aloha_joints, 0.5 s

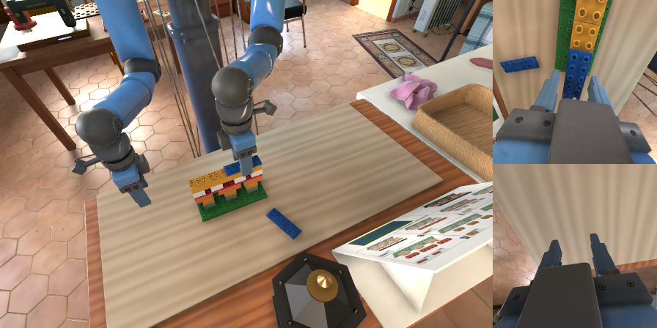R joints 21 -5 112 0 -107 -108, 380 -330 897, 0 0 -100, 100 -4 0, 48. L joints -39 18 91 0 -108 -54, 437 -71 931, 0 0 -100, -100 5 0, 48. Torso joints 762. Base. Camera 857 -210 1432, -62 22 -75, 41 91 -7
[-0.678, 0.307, 1.580, -0.004, -1.888, -0.941, 0.51, 0.364, -0.081, 1.953, 0.001, -1.874, -1.891, 0.51, 0.762, 0.000, 0.000, 0.000]

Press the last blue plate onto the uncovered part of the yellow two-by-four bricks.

[-0.660, 0.338, 1.612, -0.003, -1.952, -0.840, 0.51, 0.364, -0.081, 1.952, 0.001, -1.873, -1.891, 0.51, 0.762, 0.000, 0.000, 0.000]
